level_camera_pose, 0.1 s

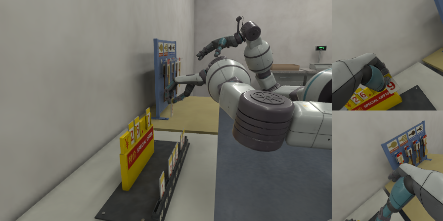R 226 37 1219, -70 58 -42, -48 5 88, 119, tips 21 -14 152, 30 130 154, 6 130 155. L 39 237 986, -40 91 10, 88 41 -22, 0, tips 25 -65 147, 30 -82 156, 5 -82 155. Camera 482, -1 27 96, 100 2 0
R556509555430558458452505588119t500500500i500500500m500500500 L510559496460591510588541478000t500500500i500500500m500500500

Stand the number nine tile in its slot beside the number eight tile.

R557509555 L518566504460591510588541478000t502485491i500510498m500505499
